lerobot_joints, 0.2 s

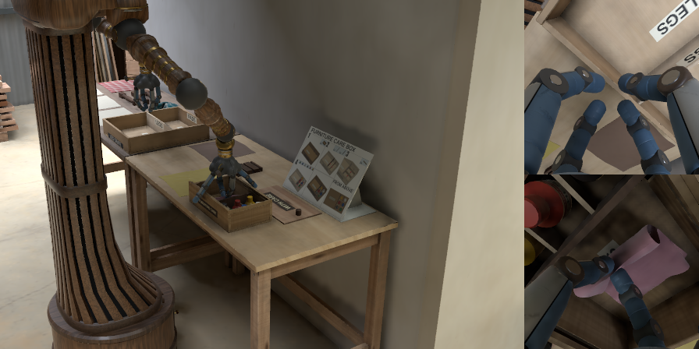R joints 88 76 -138 116 50 -58 -44, 380 -446 911, 0 0 -100, -1 100 0, 1, tips 0 -10 180, 142 0 161, 0 11 180, -141 0 162. L joints 83 88 -126 132 63 -66 -34, 409 397 1069, 0 1 -100, -1 100 0, 28, tips 0 24 179, 24 0 179, 0 -24 179, -24 0 179. Torso joints 598. Base. Camera -839 -2602 2045, 50 77 -39, 84 -54 1
{"right_j1.pos": 87.9, "right_j2.pos": 75.9, "right_j3.pos": -137.7, "right_j4.pos": 116.3, "right_j5.pos": 50.4, "right_j6.pos": -57.6, "right_j7.pos": -43.8, "right_grip.pos": 1, "right_thumb_x.pos": 0.0, "right_thumb_y.pos": -9.7, "right_thumb_z.pos": 179.8, "right_index_x.pos": 142.3, "right_index_y.pos": 0.0, "right_index_z.pos": 161.0, "right_middle_x.pos": 0.4, "right_middle_y.pos": 11.1, "right_middle_z.pos": 179.6, "right_ring_x.pos": -141.2, "right_ring_y.pos": -0.3, "right_ring_z.pos": 161.6, "left_j1.pos": 83.0, "left_j2.pos": 88.5, "left_j3.pos": -125.8, "left_j4.pos": 132.5, "left_j5.pos": 62.5, "left_j6.pos": -65.7, "left_j7.pos": -33.5, "left_grip.pos": 14, "left_thumb_x.pos": 0.0, "left_thumb_y.pos": 24.0, "left_thumb_z.pos": 178.6, "left_index_x.pos": 23.9, "left_index_y.pos": -0.2, "left_index_z.pos": 179.1, "left_middle_x.pos": -0.2, "left_middle_y.pos": -23.8, "left_middle_z.pos": 179.1, "left_ring_x.pos": -23.7, "left_ring_y.pos": 0.0, "left_ring_z.pos": 179.0, "t1.pos": 598.5, "forward.pos": 0.0, "left.pos": 0.0, "turn_left.pos": 0.0}

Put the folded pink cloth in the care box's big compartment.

{"right_j1.pos": 88.0, "right_j2.pos": 76.2, "right_j3.pos": -137.6, "right_j4.pos": 116.6, "right_j5.pos": 50.6, "right_j6.pos": -57.7, "right_j7.pos": -43.8, "right_grip.pos": 8, "right_thumb_x.pos": 0.0, "right_thumb_y.pos": -17.4, "right_thumb_z.pos": 180.1, "right_index_x.pos": 145.6, "right_index_y.pos": 0.0, "right_index_z.pos": 157.9, "right_middle_x.pos": 0.4, "right_middle_y.pos": 17.1, "right_middle_z.pos": 178.2, "right_ring_x.pos": -145.6, "right_ring_y.pos": -0.3, "right_ring_z.pos": 158.2, "left_j1.pos": 83.0, "left_j2.pos": 88.5, "left_j3.pos": -125.8, "left_j4.pos": 132.5, "left_j5.pos": 62.5, "left_j6.pos": -65.7, "left_j7.pos": -33.5, "left_grip.pos": 15, "left_thumb_x.pos": 0.0, "left_thumb_y.pos": 24.1, "left_thumb_z.pos": 178.6, "left_index_x.pos": 23.4, "left_index_y.pos": -0.2, "left_index_z.pos": 179.0, "left_middle_x.pos": -0.3, "left_middle_y.pos": -23.9, "left_middle_z.pos": 179.1, "left_ring_x.pos": -24.0, "left_ring_y.pos": -0.2, "left_ring_z.pos": 179.4, "t1.pos": 598.5, "forward.pos": 0.1, "left.pos": 0.0, "turn_left.pos": 0.0}
